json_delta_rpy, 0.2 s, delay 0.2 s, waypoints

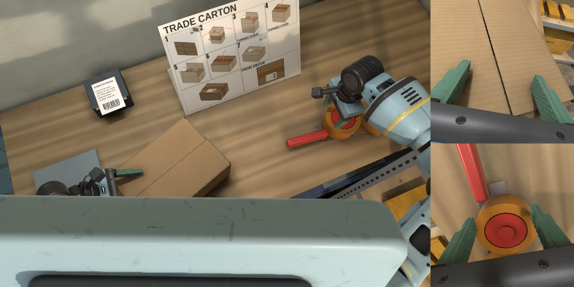R 435 -551 104, -1 -1 -100, 100 -10 -1, 70. L 426 34 130, -7 -83 -55, -100 7 2, 80. Base. Camera 184 -83 967, 32 -12 -94, -38 -93 -1

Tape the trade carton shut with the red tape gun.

{"right": {"position": {"x": 1.5, "y": 1.2, "z": 0.7}, "rotation": {"roll": 0.1, "pitch": 0.7, "yaw": 0.2}}, "left": {"position": {"x": 6.9, "y": -18.7, "z": -6.8}, "rotation": {"roll": 0.9, "pitch": 0.6, "yaw": 0.0}}, "base": {"forward": -6.3, "left": 21.1, "turn_left": -0.4}}
